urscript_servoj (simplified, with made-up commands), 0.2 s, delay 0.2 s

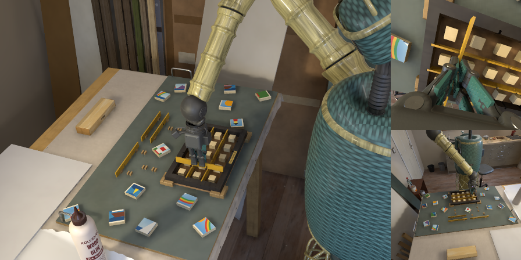R joints 133 20 35 124 -66 -42 72, 581 -71 1002, 0 0 -100, 1 -100 0, 3. Torso joints 716. Base. Camera 86 961 2073, 34 -70 -63, -92 -38 -8
servoj([2.3242, 0.3471, 0.6122, 2.1672, -1.1478, -0.7297, 1.2559])
rq_move(247)
set_torso([0.716])
set_base([0.000, 0.000, 0.0000])

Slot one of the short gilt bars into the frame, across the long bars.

servoj([2.3212, 0.3443, 0.6103, 2.1666, -1.1513, -0.7253, 1.2558])
rq_move(255)
set_base([0.000, 0.000, 0.0004])
